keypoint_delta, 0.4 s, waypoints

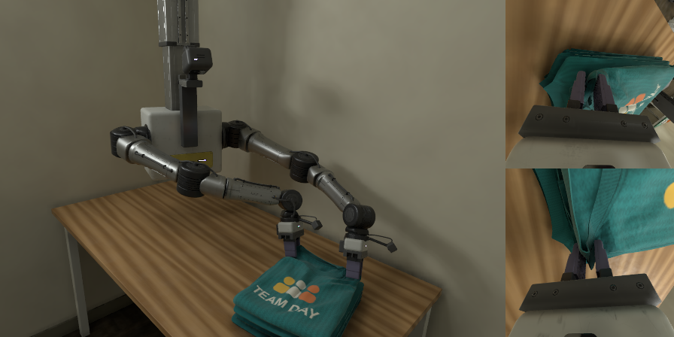R 148 596 1008, 8 94 -33, -51 -25 -82, 18. L 321 597 894, -10 91 -39, -48 -39 -79, 18. Base. Camera 690, 1 29 96, 100 -3 0

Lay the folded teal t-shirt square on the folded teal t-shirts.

R504498517539495567538519566 L519492513534530561537507566 B500500500
